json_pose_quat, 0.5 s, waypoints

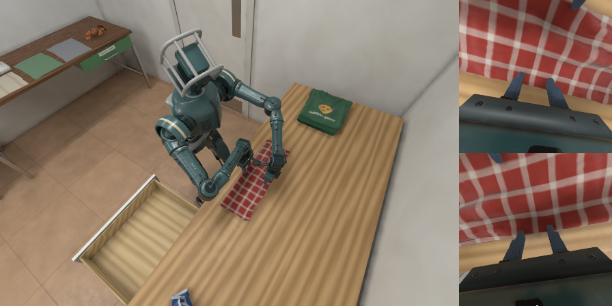R 356 -26 843, 14 0 -99, 2 -100 0, 45. L 491 -25 842, -14 -1 -99, -3 100 0, 46. Base. Camera 646 -590 1902, -34 46 -82, 84 55 -4
{"right": {"position": [0.356, -0.026, 0.843], "rotation": [0.001, -0.998, -0.009, -0.070], "gripper": 0.045}, "left": {"position": [0.491, -0.025, 0.842], "rotation": [0.068, 0.014, -0.998, 0.003], "gripper": 0.046}, "base": [0.000, 0.000, 0.000]}

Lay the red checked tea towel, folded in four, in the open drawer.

{"right": {"position": [0.358, -0.027, 0.826], "rotation": [0.005, -0.997, -0.014, -0.073]}, "left": {"position": [0.489, -0.024, 0.823], "rotation": [0.068, 0.019, -0.998, 0.004]}}
